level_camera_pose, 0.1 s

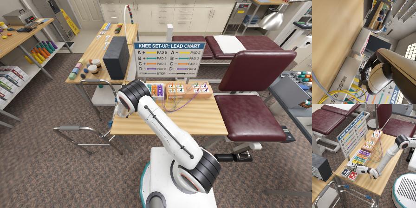R -182 772 693, 63 27 73, -76 3 65, 0, tips 25 55 155, 26 80 157, 9 65 89, -14 61 79, -32 60 72. Base. Head 0 54. Camera 858, 0 81 58, 100 0 0
R454693423563527573424503565000t500500500i500500500m500500500r500500500l500500500 B500500500 E500500

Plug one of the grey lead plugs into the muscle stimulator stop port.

R455692422563528573424503564000t503519489i504481488l501500500
